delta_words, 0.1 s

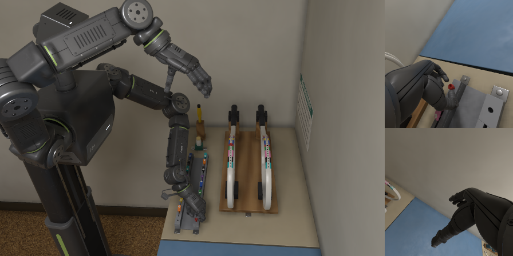R -41 375 719, 0 100 0, 98 0 -22, 81, tips 13 -10 103, 18 89 104, 3 90 105, -11 90 102, -24 88 86. L -68 1056 920, 0 100 0, -79 0 62, 13, tips 14 -21 90, 14 -57 91, 5 -37 62, -8 -34 55, -18 -33 50. Base. Camera 1097, -4 56 83, 100 8 0

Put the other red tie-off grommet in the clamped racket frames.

R right 0 tipaway 0 L down 8 tipaway 0 close 2t500499500i500502500m499500500r500501500l500500499 B500500500
